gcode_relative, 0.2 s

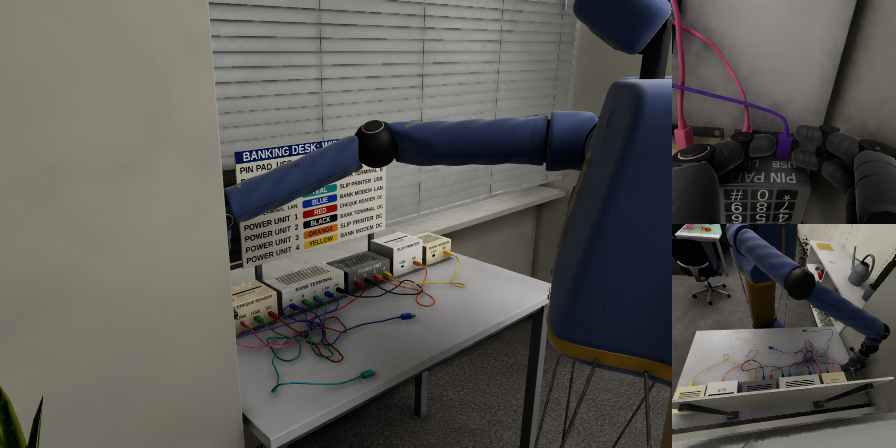R 992 130 36, 15 4 -99, 34 93 9, 19, tips 0 -21 157, 15 21 160, -15 21 159. Camera 117 1081 721, 44 -85 -29, -89 -45 -2

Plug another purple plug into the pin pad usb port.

G91 G1 X-2.9 Y-1.4 Z10.2 A0.0 B0.0 C0.0 S24.9
M100 (thumb) 0.0 -1.4 0.0
M100 (middle) 0.0 -0.8 1.4
